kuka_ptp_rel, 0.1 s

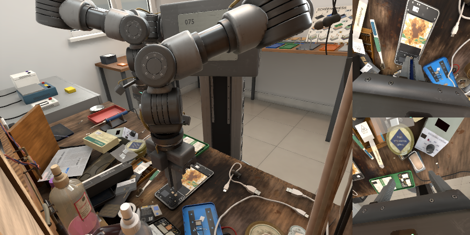R joints 108 19 -108 135 -70 4 48, 370 -140 92, 0 0 -100, -41 -91 0, 88. L joints 98 -2 -112 69 -71 15 143, 579 26 44, 0 0 -100, 33 94 0, 8. Torso joints 624. Base. Camera 912 215 425, -80 -39 -47, -38 92 -11

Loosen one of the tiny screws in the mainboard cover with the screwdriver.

R: PTP_REL {A1 0.01, A2 0.02, A3 0.01, A4 0.07, A5 0.00, A6 -0.02, A7 0.05}
L: PTP_REL {A1 0.23, A2 -0.30, A3 -0.32, A4 -0.33, A5 -0.08, A6 0.60, A7 -1.51}
L: GRIP(0.2)
